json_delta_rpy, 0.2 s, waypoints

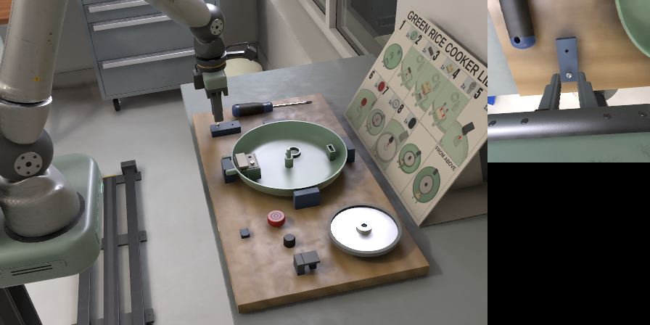R 430 196 80, 0 0 -100, 2 -100 0, 22. Camera 349 -932 778, 9 79 -60, 98 -17 -7

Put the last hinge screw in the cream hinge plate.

{"arm": {"position": {"x": 0.3, "y": -0.6, "z": -13.1}}}
